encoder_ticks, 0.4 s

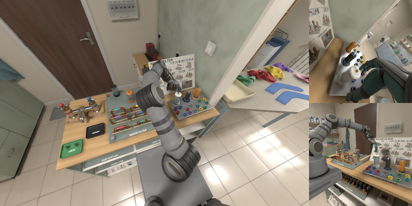R joints -27 47 -56 79 0 76 98, 489 -173 1016, 0 -1 -100, -48 -88 0, 66, tips 12 0 105, 18 78 106, 3 78 105. Torso joints 577. Base. Head -19 51. Camera 12 134 1544, 60 -20 -78, -32 -95 0
1745,2582,1413,2948,2053,2908,3164,66,12,0,105,18,78,106,3,78,105,577,0,0,2048,1833,2628

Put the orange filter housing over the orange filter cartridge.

1640,2555,1446,2958,2009,2859,3114,65,13,0,105,18,79,105,3,79,105,577,0,0,2048,1834,2628
